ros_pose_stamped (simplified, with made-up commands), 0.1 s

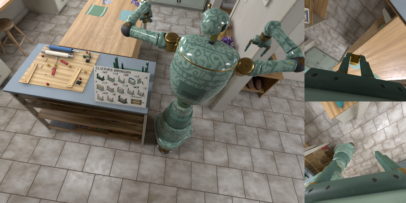R 341 -332 411, 0 0 -100, 0 -100 0, 110. L 398 582 332, 45 13 -88, -61 76 -20, 28. Base. Camera -908 49 1219, 53 14 -84, 39 -92 9
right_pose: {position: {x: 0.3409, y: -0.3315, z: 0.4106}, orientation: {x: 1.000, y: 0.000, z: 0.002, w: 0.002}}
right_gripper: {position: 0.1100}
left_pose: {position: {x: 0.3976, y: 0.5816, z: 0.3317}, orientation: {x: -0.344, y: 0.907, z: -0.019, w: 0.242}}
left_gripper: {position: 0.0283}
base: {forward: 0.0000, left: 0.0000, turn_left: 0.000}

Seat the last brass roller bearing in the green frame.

right_pose: {position: {x: 0.3408, y: -0.3317, z: 0.4105}, orientation: {x: 1.000, y: 0.000, z: 0.002, w: 0.002}}
left_pose: {position: {x: 0.3546, y: 0.5914, z: 0.3339}, orientation: {x: -0.472, y: 0.863, z: -0.037, w: 0.178}}
left_gripper: {position: 0.0000}
base: {forward: 0.0003, left: 0.0001, turn_left: 0.000}
